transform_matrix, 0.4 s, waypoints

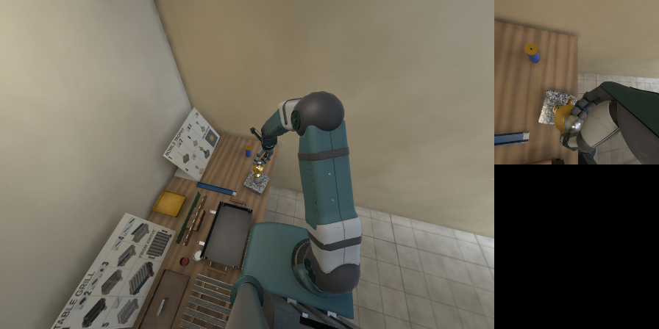R 484 252 277, -45 40 -80, 60 -53 -60, 37, tips 15 21 124, 21 73 125, 4 73 125. Camera 7 191 1026, 51 13 -85, 26 -97 0
matrix: 0.660 0.599 -0.453 0.484 0.751 -0.528 0.397 0.252 -0.002 -0.602 -0.798 0.277; gripper: 0.037; thumb: 0.015 0.021 0.124; index: 0.021 0.073 0.125; middle: 0.004 0.073 0.125

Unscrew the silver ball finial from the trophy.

matrix: 1.000 0.005 -0.004 0.482 0.006 -0.799 0.602 0.251 0.000 -0.602 -0.799 0.277; middle: 0.004 0.072 0.125
